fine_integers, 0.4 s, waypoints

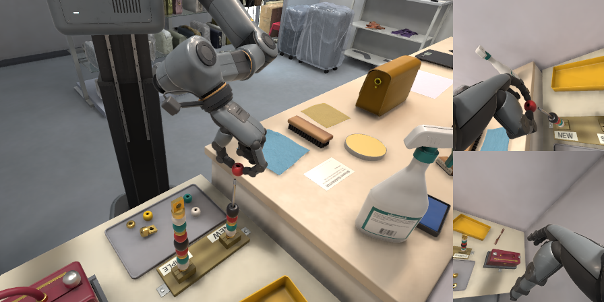R 549 -130 551, 0 0 -100, 100 0 0, 96, tips 17 -13 122, 29 106 123, 6 107 125, -18 107 121. L 575 241 234, 1 1 -100, -59 -81 -1, 10, tips 17 -28 108, 25 -63 109, 6 -45 63, -13 -42 57. Base. Camera 977 97 606, -76 22 -61, 24 97 4
54929,-12997,55073,-22199,-22217,10,9600,1683,-1271,12193,2906,10596,12350,560,10700,12461,-1797,10679,12108,57501,24053,23395,-29736,9759,-177,1005,1736,-2756,10758,2544,-6325,10888,560,-4495,6308,-1349,-4211,5674,0,0,0

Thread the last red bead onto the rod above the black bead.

54922,-12994,55084,-22199,-22219,6,9600,1682,-1267,12195,2905,10594,12350,560,10697,12462,-1797,10676,12109,58034,23545,22634,-29711,9754,-181,0,1833,-3315,10533,2544,-5714,10633,560,-4497,6299,-1327,-4135,5748,4,0,2
